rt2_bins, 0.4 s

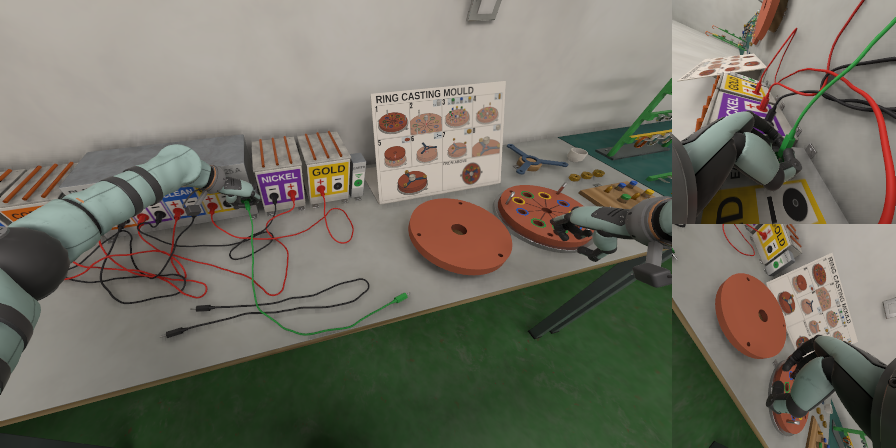R 466 -414 161, 11 -28 -95, 93 37 0, 9, tips 14 24 91, 15 55 91, 6 37 62. L 706 241 46, 33 11 -94, -30 95 0, 0, tips 20 -32 88, 16 -49 91, 6 -37 53. Base. Head 0 34. Camera 178 -1 509, 70 0 -71, 0 -100 0

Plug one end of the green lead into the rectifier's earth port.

0 128 128 128 128 128 128 225 128 128 128 128 128 128 128 128 128 131 130 127 128 128 128 255 128 128 128 128 128 128 128 128 128 128 128 128 128 128
